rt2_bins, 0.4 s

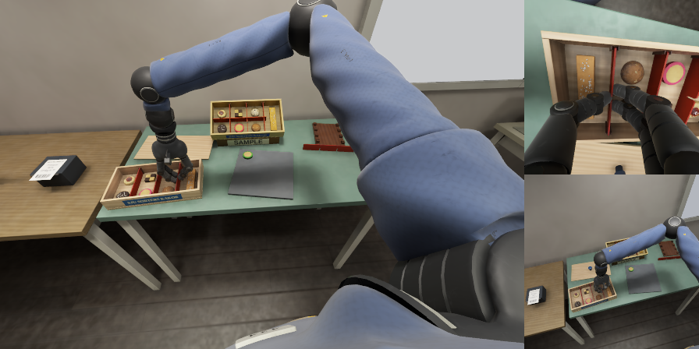R 771 32 48, 3 9 -100, 26 96 9, 0, tips 0 -11 176, 15 9 177, -15 9 178. Base. Camera 131 -37 632, 63 -29 -72, -42 -91 0

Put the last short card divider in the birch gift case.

0 128 128 128 128 128 128 255 128 128 128 128 128 128 128 128 128 128 128 128
